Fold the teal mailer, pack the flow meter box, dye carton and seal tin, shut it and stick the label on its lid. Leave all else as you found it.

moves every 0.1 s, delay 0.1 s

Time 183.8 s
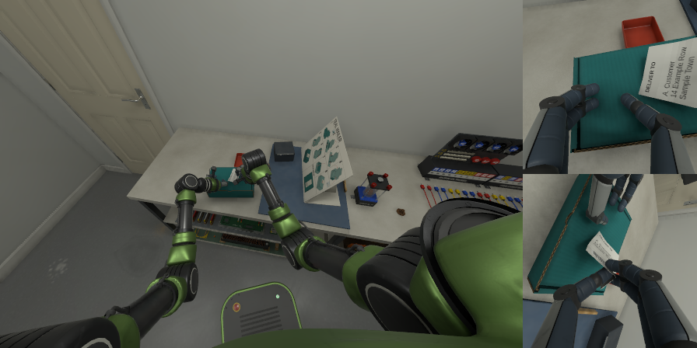C551 R473670387451566557457425551000t500495643i512502645m488503646e532647293 L442685390502569572597517481030t500524645i512477647m488477647e438650268 E488552

R502495496506500505500 L496503496
R503493494507500506500 L492496497t500506502
R503493494507500506500 L484488499500502504500
R502494495506500505500 L477480504503505506500t500502501
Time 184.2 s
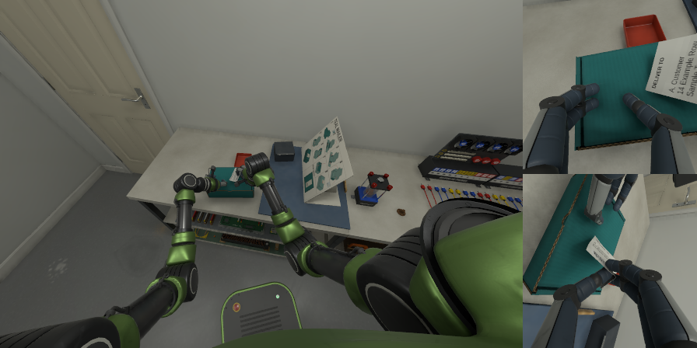C551 R474668385448559561461420545000t500495643i512502645m488503646e535649289 L441684388501570571597518481034t500529647i512477647m488477647e438650267 E488552

R500497496504502503500 L477474514509512512500t500498499
R498500497504505502500 L483475524514519519500t500495498
R494503497505511502500 L492478532519526525500t500495498
R492505498507517503500 L500481536521532529500
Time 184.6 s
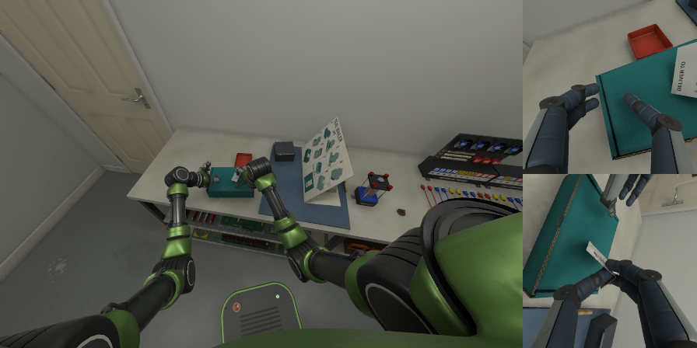C551 R474667385448554566466416542000t500495643i512502645m488503646e537651285 L434676395503562579588536469032t500527646i512477647m488477647e436648271 E488552

R489505497509521504500 L508482534521536531500
R488506497510523504500 L512483530521538531500
R487506496511524504500 L516485524520539530500
R487507496511524504500 L517487519518540530500
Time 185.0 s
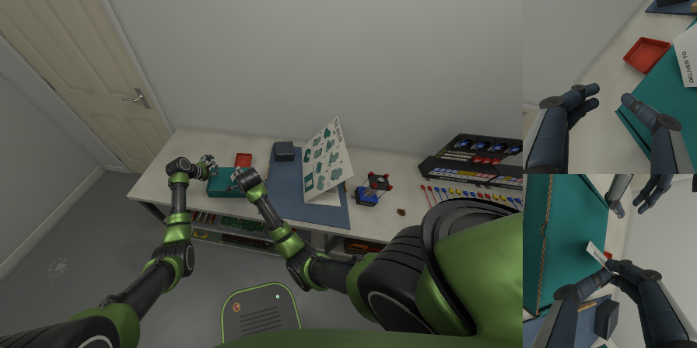C551 R470669385465544583481410540000t500495643i512502645m488503646e536652279 L436670407520544588549573452030t500525645i512477647m488477647e434643281 E488552

R487506497510522504500 L518490514516541529500
R488505498509521504500m500493497 L519493509515542529500
R491504498507516504500 L518496504513543528500
R494502498505511503500 L516499499511544528500
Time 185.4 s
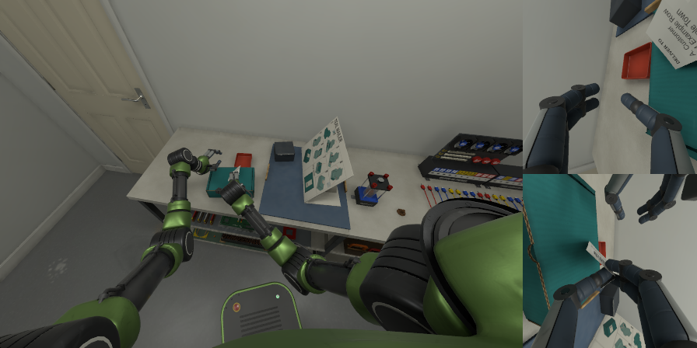C551 R466671384488532594495405532000t500495643i512502645m488503646e533652277 L443667412549539578494591458030t500525645i512477647m488477647e434636290 E488552

L513501494509545527500
R500500499 L510503490508545526500
L505504487506545525500
L501504485505543524500
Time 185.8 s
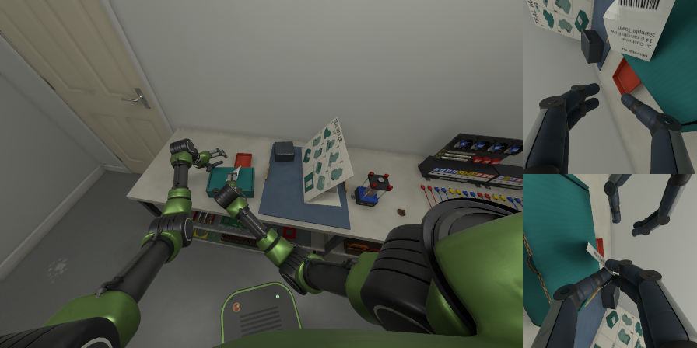C551 R465671384494529596499404529000t500495643i512502645m488503646e531651277 L448668410570552549448584485030t500524645i512477647m488477647e433629298 E488552

L498503486503536520500
L497502488502526514500
L498500492501515508500
hold
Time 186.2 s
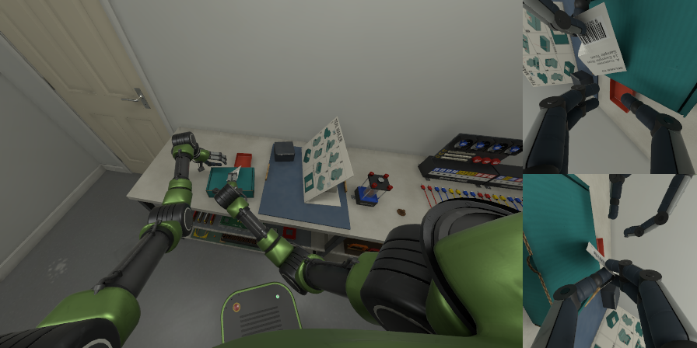C551 R465671384494529596499404529000t500495643i512502645m488503646e531651277 L447669405571567522430570514030t500524645i512477647m488477647e433623304 E488552

hold
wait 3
R501499499 L501499499
Ri500494498m500493496 L502499499
hold
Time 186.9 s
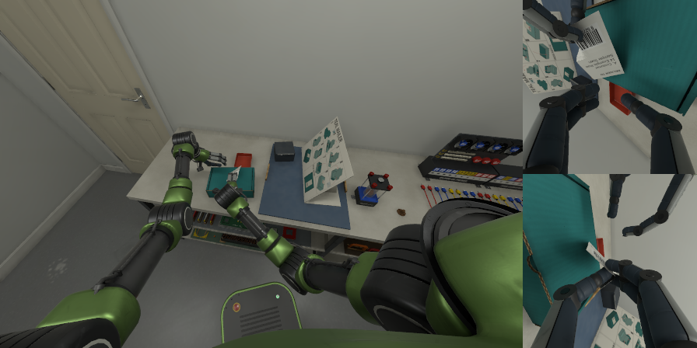C551 R465671384494529595499404529000t500495643i512502645m488503646e531651277 L447669404571568519429569516030t500524645i512477647m488477647e434622305 E488552

R501499499
hold
hold
R501501499 L506499499
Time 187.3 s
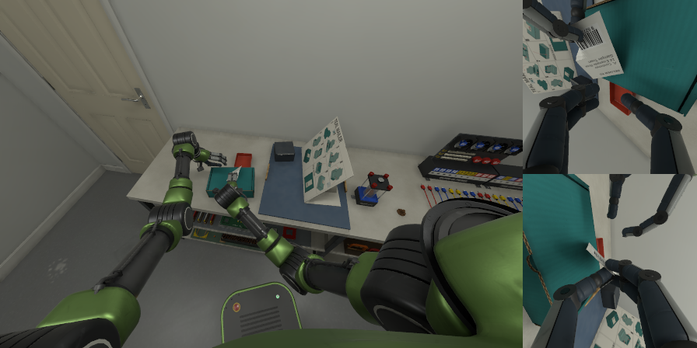C551 R465671384494529595499404529000t500495643i512502645m488502645e531651277 L447669404571568519429569516030t500524645i512477647m488477647e434622305 E488552

R501503499 L513500499
R501506500 L524501499
R501509500 L532502499
R500511500500500499500 L538504499
